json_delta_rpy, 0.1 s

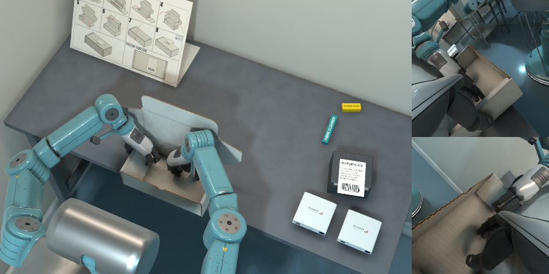R 562 95 827, 9 -28 -96, -8 96 -28, 50, tips 15 14 124, 21 79 126, 4 80 125. L 532 244 842, 1 11 -99, -10 99 11, 41, tips 15 -19 124, 21 -73 125, 4 -78 125. Base. Camera -143 -414 2454, 44 28 -85, 51 -86 -1

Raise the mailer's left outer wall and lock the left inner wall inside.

{"right": {"grip": 0.63}, "left": {"position": {"x": -0.1, "y": 1.2, "z": -1.3}, "rotation": {"roll": 0.9, "pitch": -0.1, "yaw": 0.0}, "grip": 0.27, "thumb": {"thumb_x": 0.0, "thumb_y": -1.8, "thumb_z": -0.6}, "index": {"index_x": 0.0, "index_y": 1.5, "index_z": -0.3}, "middle": {"middle_x": 0.0, "middle_y": 1.0, "middle_z": -0.5}}}
